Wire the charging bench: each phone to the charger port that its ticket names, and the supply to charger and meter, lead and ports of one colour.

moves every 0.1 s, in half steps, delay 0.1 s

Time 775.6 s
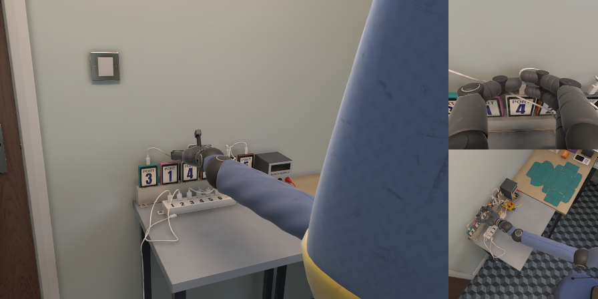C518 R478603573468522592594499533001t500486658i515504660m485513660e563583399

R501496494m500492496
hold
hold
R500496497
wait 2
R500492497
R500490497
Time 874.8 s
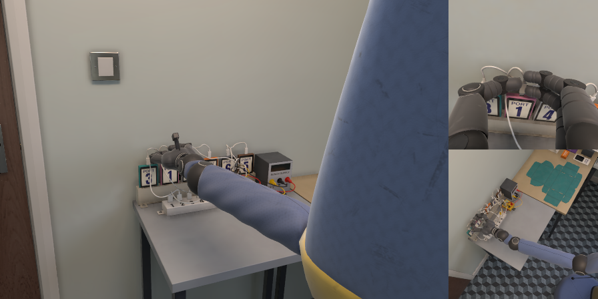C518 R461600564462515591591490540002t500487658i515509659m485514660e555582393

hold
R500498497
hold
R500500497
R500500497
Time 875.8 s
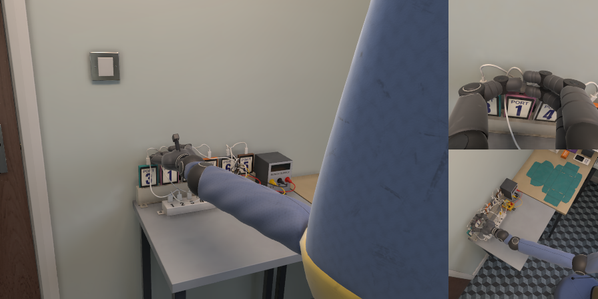C518 R461601564462515591591490540002t500487658i515508659m485514661e555582393

hold
hold
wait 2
R499494496
R499490496
R499490496496500498500
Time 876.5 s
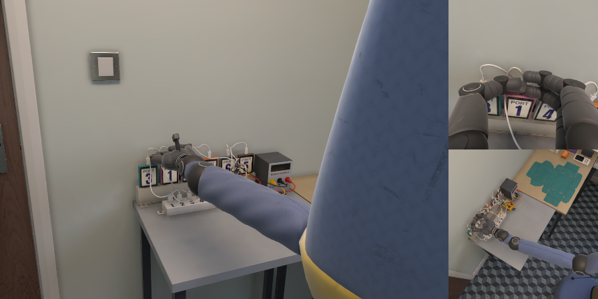C518 R461601564462515591591490540002t500487658i515508659m485514661e555582393

R499492496493500497500
R498494494492500496500
R497496492492500496500
hold
hold
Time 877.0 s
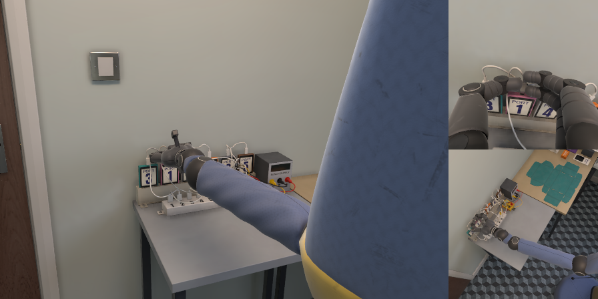C518 R460600563462522590591490541002t500487658i515508659m485514661e554581392

R500498497
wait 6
R502496496
R503496493
R503498493
hold
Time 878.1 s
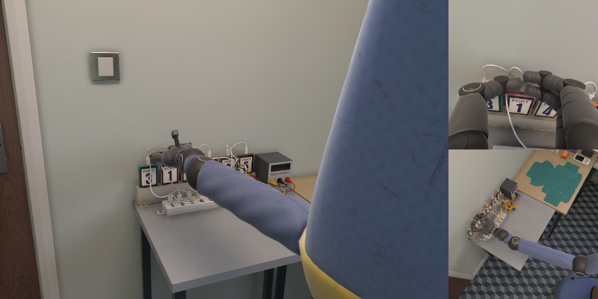C518 R461601562462522590591490541001t500487658i515508659m485514661e554582392

R499498498
hold
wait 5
R501496494
hold
R500498493
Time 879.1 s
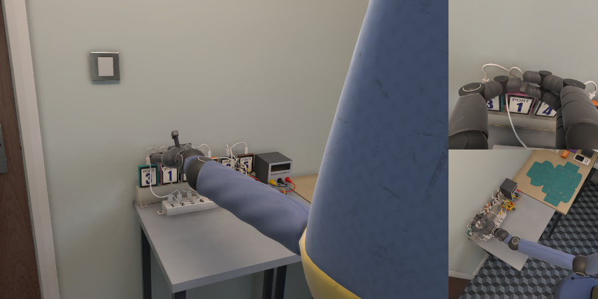C518 R461601562462522590591490541001t500487658i515508658m485514661e554582391

hold
R499500496
R500494497
hold
hold
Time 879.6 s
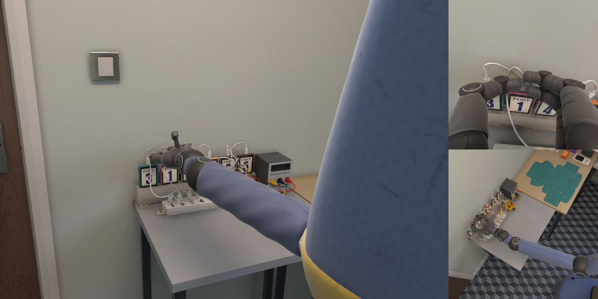C518 R461601562462522590591490541001t500487658i515508658m485514661e554582391

hold
R500496497
hold
hold
R500494497
R500492497497500500500
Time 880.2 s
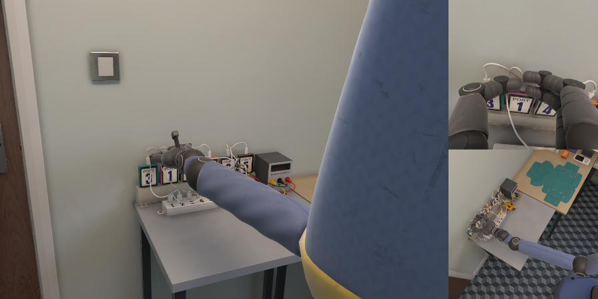C518 R461601562462522590591490541001t500487658i515508658m485514661e554582391

R499492498493500500500
R499492498488500501500
R500494497491500501500
hold
hold
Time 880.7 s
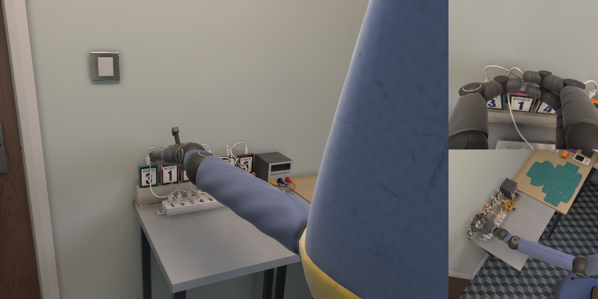C518 R461600562462527588591493541001t500487658i515508658m485514661e553581391

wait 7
R499498498
R499500498
hold
R500500497
hold
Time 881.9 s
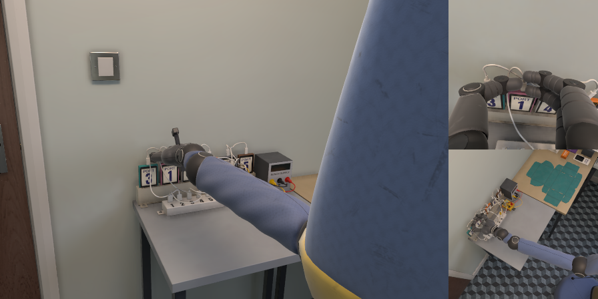C518 R461601562462527588591493541001t500487658i515508658m485514661e553581391

R500500497
R500496497t500509495i500495498m500489495
hold
hold
Rm500488494
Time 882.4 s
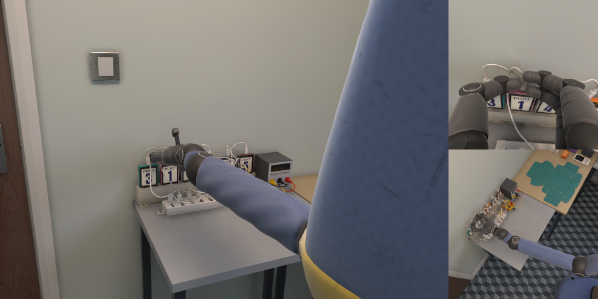C518 R461601562462527588591493541001t500487658i515508659m485514662e553581391

hold
hold
hold
R500498500506502501500
R500498500508502501500
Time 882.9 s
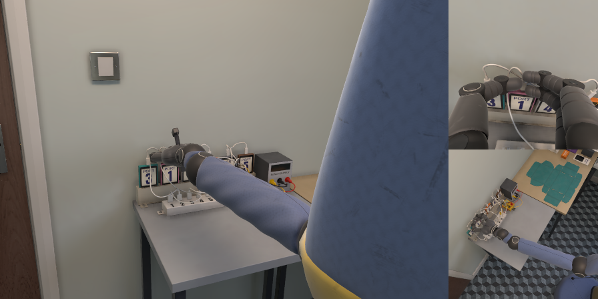C518 R461601562462526589591493541001t500487659i515508659m485514662e553581391

R500498500511502502500
R500498500511500502500
R498498501510500500500
R500498503510500500500
R500496503511502502500
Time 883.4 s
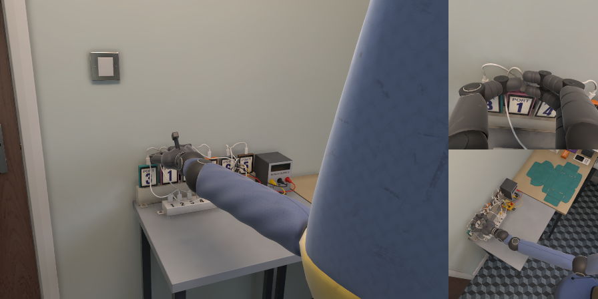C518 R461601563463517591592490539001t500487659i515508659m485514662e554581392

R498498501511502502500
R497496500511500502500
R499496498508500501500
hold
R499496496
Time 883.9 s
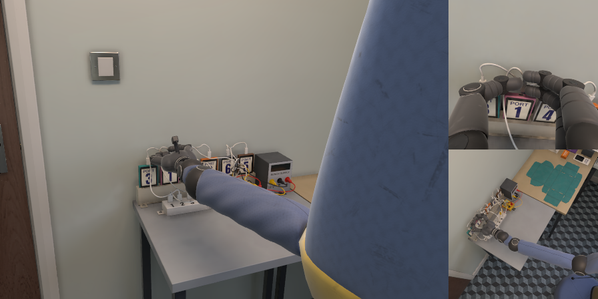C518 R461601564463511592592488538001t500487658i515508659m485514662e554582392

R500498497
hold
hold
hold
R500488497
R500480497503500500500
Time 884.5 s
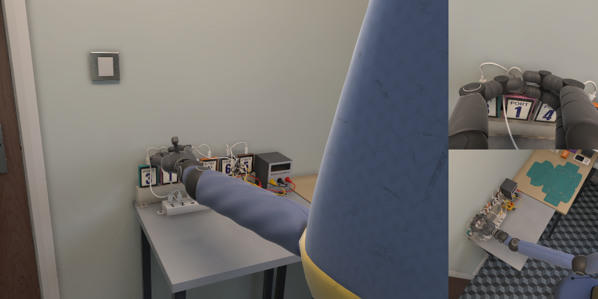C518 R461601564463511592592488538001t500487658i515508659m485514662e554582392

R499470498506498501500
R499464498510498503500
R500460503511496505500
R500462507511496505500
R500470510509496506500
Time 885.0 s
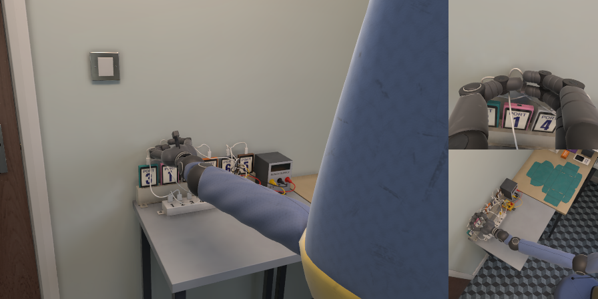C518 R461593565461503592591488539001t500487658i515508659m485514662e556582394

R497480507508498504500
hold
R499494498
hold
hold
R500496497
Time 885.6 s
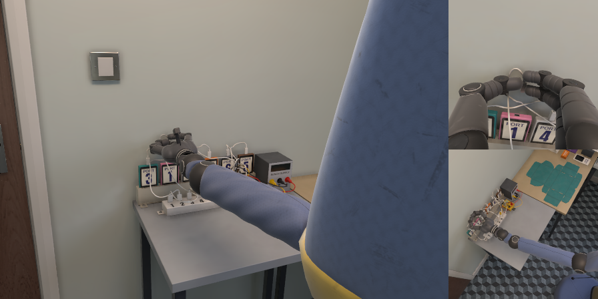C518 R460590566460499592591488539001t500487658i515508659m485514662e556581395

R499496498500498500500
R498496501
hold
R498496501
hold
R497496500
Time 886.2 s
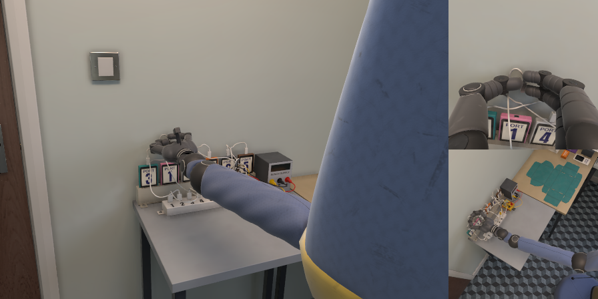C518 R460590567460500591591488540001t500487658i515508659m485514662e556581396

R497496500
hold
R500496500
R500496500
R498496501
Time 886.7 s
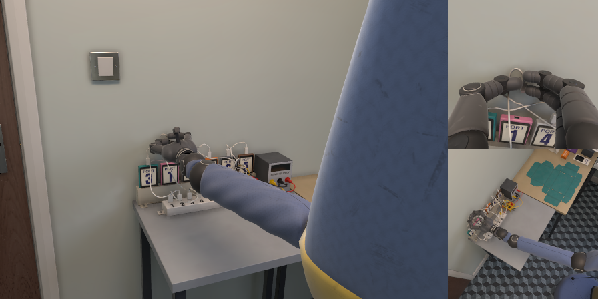C518 R459591568460500591591488540001t500487658i515508659m485514662e556581397

R498494501
R498494501
hold
R499496498
hold
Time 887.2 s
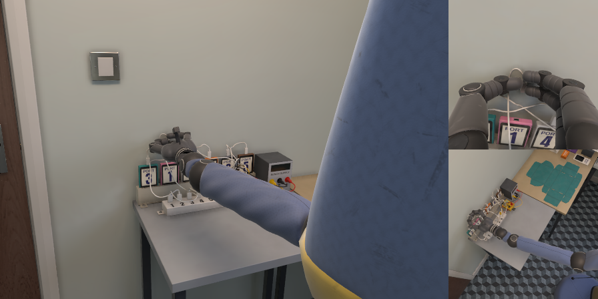C518 R459590568460500591591488540001t500487659i515508659m485514662e555580398

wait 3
R498496501
R498496504
R496496505
R497496502
R497496502
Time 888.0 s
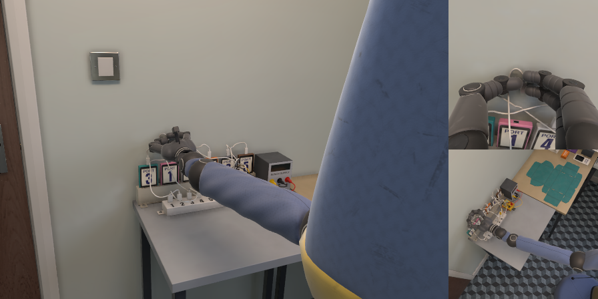C518 R459590570460500591591488540001t500487659i515508659m485514662e555580399

hold
R498496501500500500500
hold
hold
R499496498500500500500
hold
